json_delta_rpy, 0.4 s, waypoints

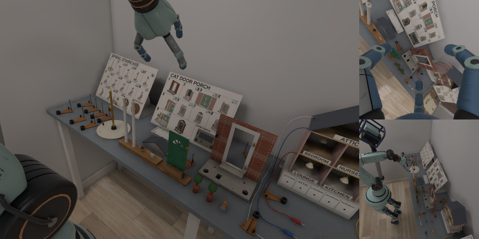R 346 156 1292, 61 27 -74, 70 -62 36, 107, tips 0 -64 147, 52 30 147, -52 30 147. Base. Camera 34 -297 1418, 54 66 -52, 80 -59 10

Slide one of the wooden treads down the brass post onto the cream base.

{"arm": {"position": {"x": 40.3, "y": -77.3, "z": -53.5}, "rotation": {"roll": -9.1, "pitch": 10.1, "yaw": -5.0}, "grip": 0.54, "thumb": {"thumb_x": 0.0, "thumb_y": 12.1, "thumb_z": -0.1}, "index": {"index_x": -16.2, "index_y": -9.6, "index_z": -0.1}, "middle": {"middle_x": 16.2, "middle_y": -9.7, "middle_z": -0.1}}}
